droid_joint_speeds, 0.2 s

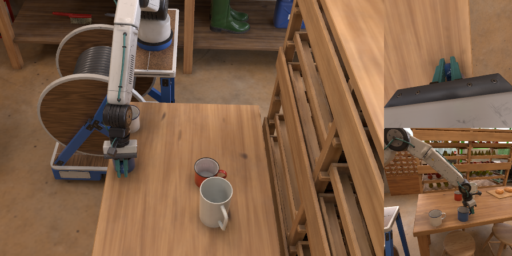R joints 95 48 85 8 27 -17, 177 -797 808, 3 -35 -94, -100 -9 0, 13. Camera 394 -1707 2012, 2 69 -73, 100 1 3

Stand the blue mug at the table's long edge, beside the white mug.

[0.00, 0.01, 0.00, 0.00, 0.00, -0.01, 0.74]
